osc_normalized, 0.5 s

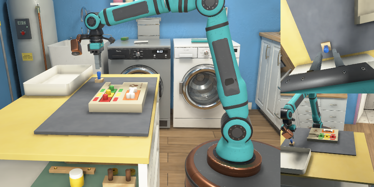R 743 -133 98, 0 0 -100, 2 100 0, 34. Camera 434 1238 385, 7 -95 -30, -100 -6 -3

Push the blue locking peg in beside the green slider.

[0.003, 0.006, -0.002, 0.000, 0.000, 0.000, 0.38]
